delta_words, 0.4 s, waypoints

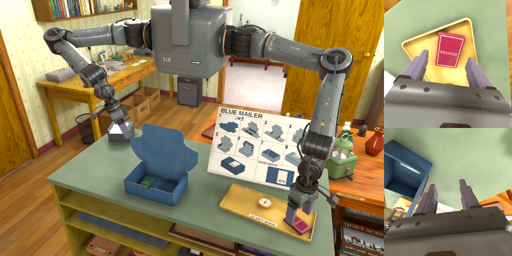R -285 596 1046, 35 94 -4, -37 18 91, 46. L 378 715 690, 0 100 0, -85 0 -52, 78. Base. Camera 763, 0 47 88, 100 -1 0

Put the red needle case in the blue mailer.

R right 0 L down 28 away 2 cw 1 B500500500
